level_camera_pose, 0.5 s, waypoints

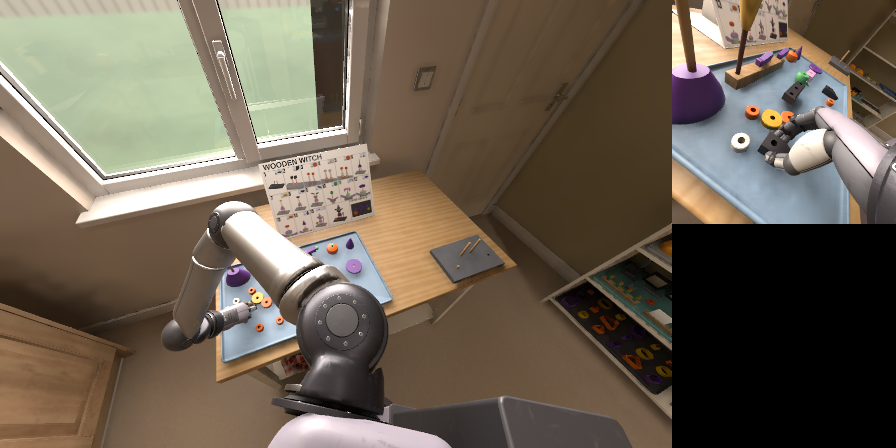R -285 692 254, -15 93 34, 92 0 39, 19, tips 13 23 104, 20 55 105, 6 55 105, -9 34 52. Base. Head -80 49. Camera 719, 0 75 66, 100 0 0
R429673314485593534592500539019t500500500i500500500m500500500r500500500 B500500500 E500500

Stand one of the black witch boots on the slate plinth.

R429656314485593534592500539005t501514496i499494498m500492497r500501497
